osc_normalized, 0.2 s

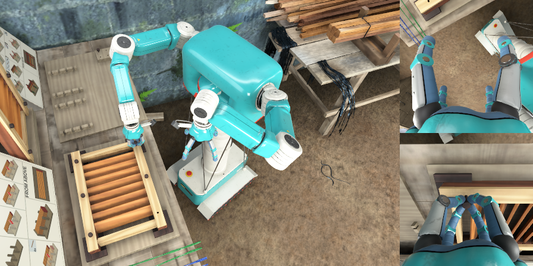R 502 -67 102, -1 0 -100, 92 40 -1, 11, tips 0 -12 123, 12 0 123, 0 12 123, -12 0 123. L 415 236 343, 0 0 -100, 0 -100 0, 126, tips 0 73 123, 73 0 123, 0 -73 123, -73 0 123. Base. Camera 868 643 1253, -43 -40 -81, -73 68 6

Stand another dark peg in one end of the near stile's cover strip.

[-0.005, -0.003, -0.026, 0.000, 0.000, 0.000, 1.00, 0.000, 0.000, 0.000, 0.000, 0.000, 0.006, 0.000, 0.000, 0.000, 0.000, 0.000, 0.000, 0.000, 0.000, 0.000, 0.000, 0.000, 0.000, -1.00, 0.000, 0.000, 0.000, 0.000, 0.000, 0.000, 0.000, 0.000, 0.000, 0.000, 0.000, 0.000, 0.000, 0.000, 0.000]
